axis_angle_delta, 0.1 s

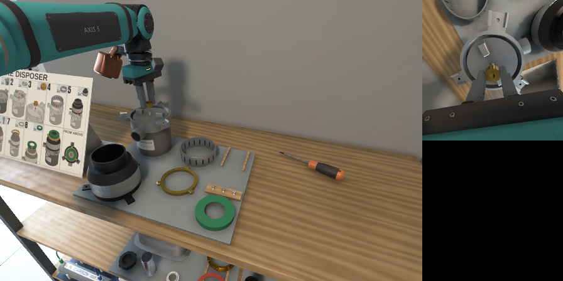R 818 12 183, 0 0 -100, -97 23 0, 27. Base. Camera 257 -358 461, 80 23 -55, 28 -96 0

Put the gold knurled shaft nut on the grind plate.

position: 0.0 0.0 -0.4; gripper: 1.7
base: 0.0 0.0 0.0
